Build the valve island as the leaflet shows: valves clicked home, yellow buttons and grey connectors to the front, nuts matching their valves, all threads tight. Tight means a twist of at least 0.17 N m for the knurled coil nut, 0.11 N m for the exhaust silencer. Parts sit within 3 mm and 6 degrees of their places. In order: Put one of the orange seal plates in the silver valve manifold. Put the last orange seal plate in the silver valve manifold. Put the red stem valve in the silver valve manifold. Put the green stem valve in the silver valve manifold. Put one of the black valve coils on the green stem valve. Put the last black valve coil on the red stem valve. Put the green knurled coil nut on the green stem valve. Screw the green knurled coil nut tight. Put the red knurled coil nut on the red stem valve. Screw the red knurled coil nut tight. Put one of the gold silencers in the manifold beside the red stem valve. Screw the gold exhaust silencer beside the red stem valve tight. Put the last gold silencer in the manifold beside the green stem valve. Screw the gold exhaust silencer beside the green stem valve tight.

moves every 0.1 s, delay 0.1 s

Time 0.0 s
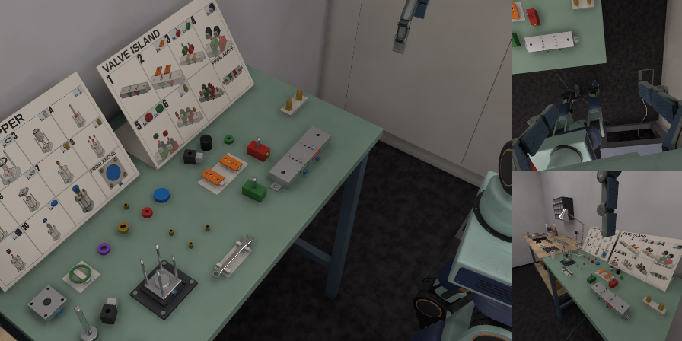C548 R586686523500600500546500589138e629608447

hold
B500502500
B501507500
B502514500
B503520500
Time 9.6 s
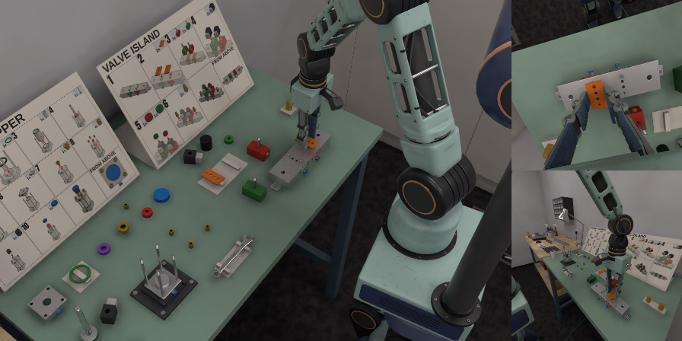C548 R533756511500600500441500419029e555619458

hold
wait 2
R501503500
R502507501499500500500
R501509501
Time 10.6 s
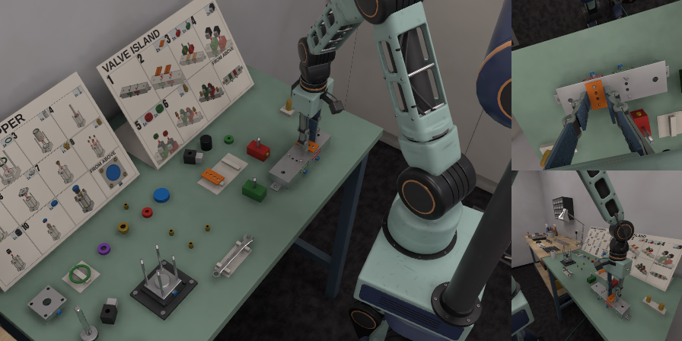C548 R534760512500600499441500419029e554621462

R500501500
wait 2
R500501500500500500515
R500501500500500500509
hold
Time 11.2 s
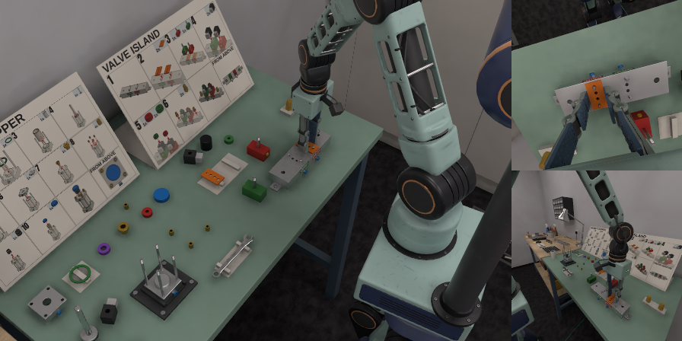C548 R534761512500600499441499419029e554621462

hold
hold
hold
R500500500500500500493
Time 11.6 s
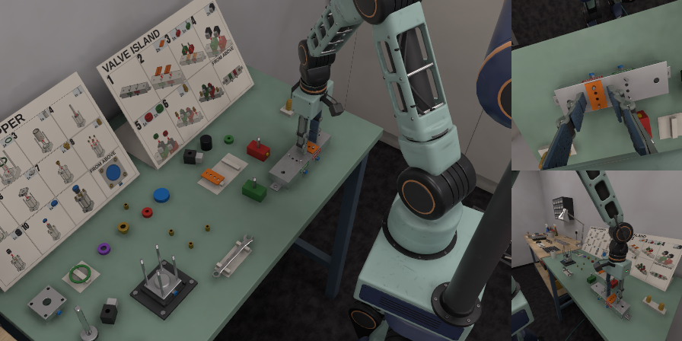C548 R534761512500600499441499419043e554621462

hold
hold
hold
R500493501
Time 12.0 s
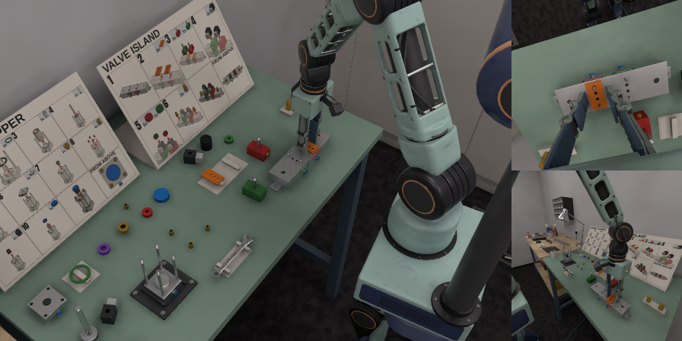C548 R534761512500600499441499419036e554621462

R498486500500497500500
R489478496500482500503
R478475491500465500500
R467479488500454500500
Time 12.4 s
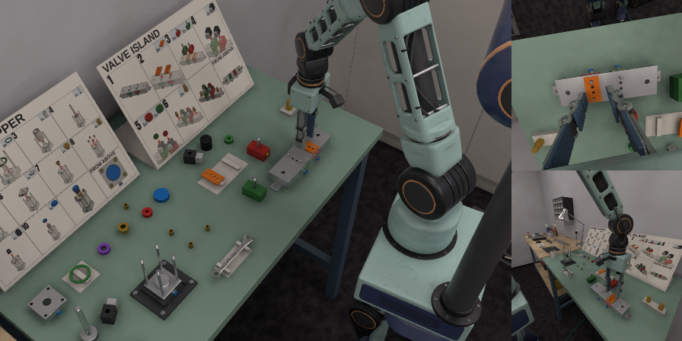C548 R531754511500600499458499409039e556619459

R461486486500447500500
R460492486500446500500
R460495487500445500503e497503505
R462498486499445500500
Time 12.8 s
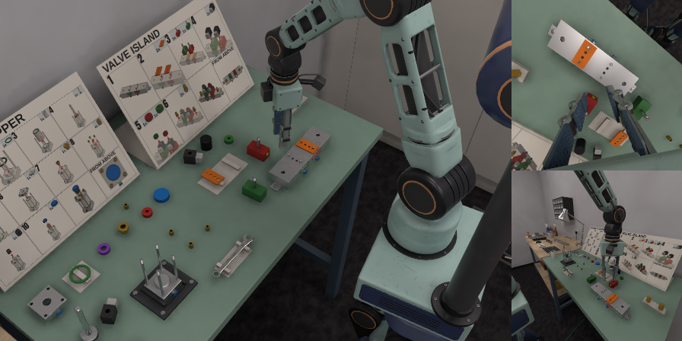C548 R514748504501600500535500406041e556618455

R463500487499446501500
R463501486500445501500
R463502486500445501500
R462505487500445500500
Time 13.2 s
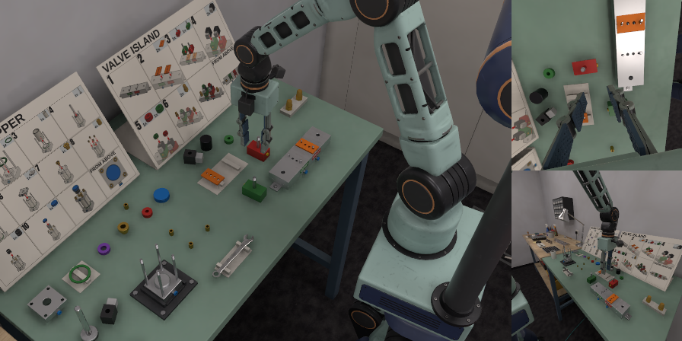C548 R498748498501600500593499464042e552620459

R461508487500445500505
R461512486500446501500e485517519
R463515486500448501500
R471519490500456501500
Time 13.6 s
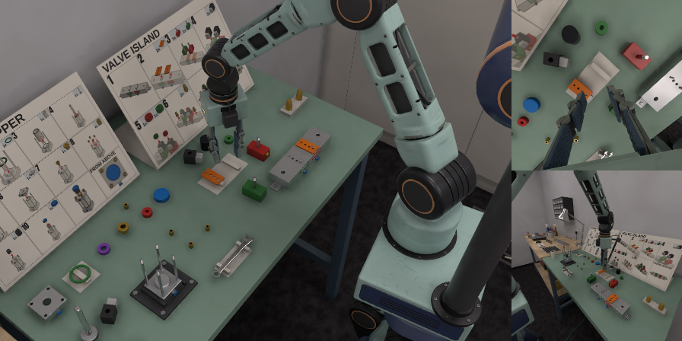C548 R481752492501600500589499545042e546627465

R479521493500466501505
R489517496500478501505
R496512498500488500500
R500506499500495500497
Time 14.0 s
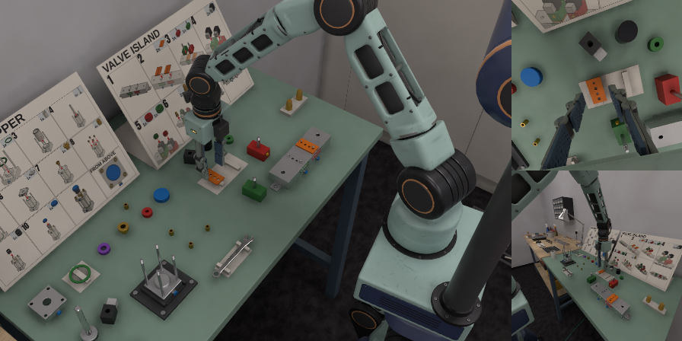C548 R473760489500600500561500579047e539634471

R500503500
hold
hold
hold
hold
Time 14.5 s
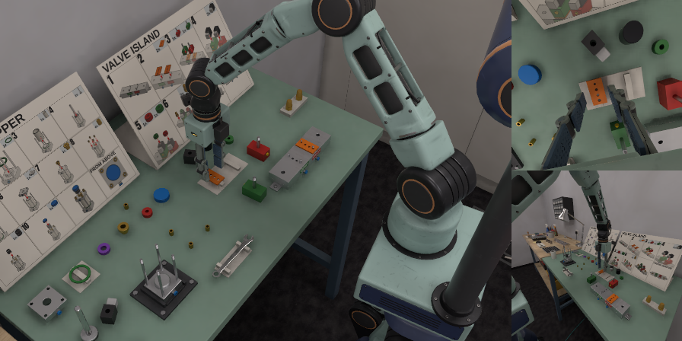C548 R473761489500600500559500581044e539635472

hold
R501505500
R501510500
R501511500500499500500
R500509500
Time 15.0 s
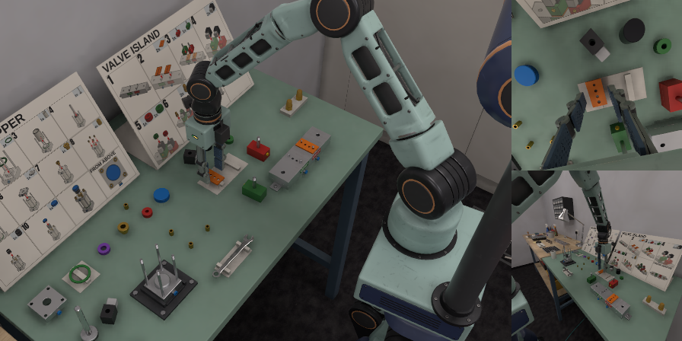C548 R474764489501600500558500581044e538637473

R500505500
hold
hold
R500500500500500500479
hold
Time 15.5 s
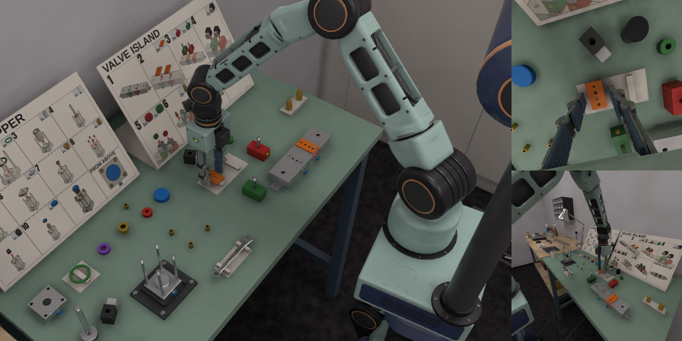C548 R474766489500600500558500581044e537637473

hold
hold
hold
hold
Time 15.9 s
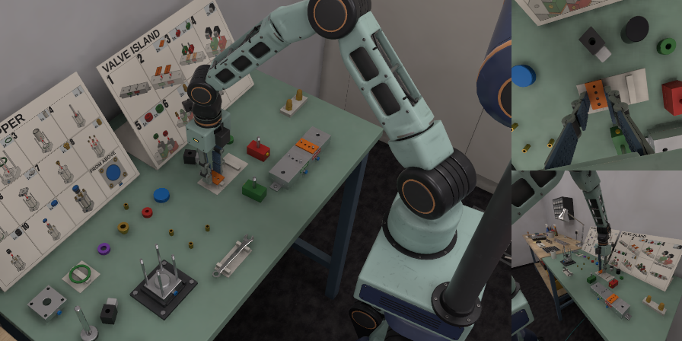C548 R474766489500600500558500581029e537637473

R500500500500500500492
hold
hold
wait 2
R500493500
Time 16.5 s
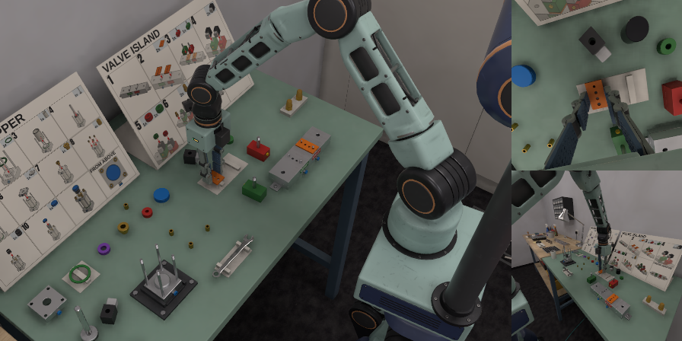C548 R474766489500600500558500581029e537637473

R503486501
R515480503
R529478505
R544479508
